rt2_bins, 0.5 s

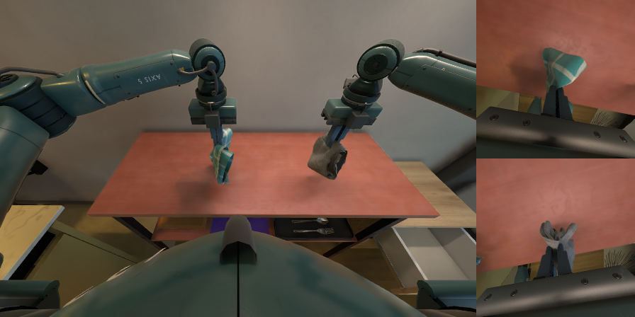R 459 -274 962, 0 0 -100, -1 -100 0, 8. L 462 59 962, 0 -1 -100, 0 -100 1, 3. Base. Head 0 47. Camera 109 0 1267, 68 0 -73, 0 -100 0

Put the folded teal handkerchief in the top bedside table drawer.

0 128 128 128 128 128 128 240 128 128 128 128 128 128 245 118 87 128 128 128
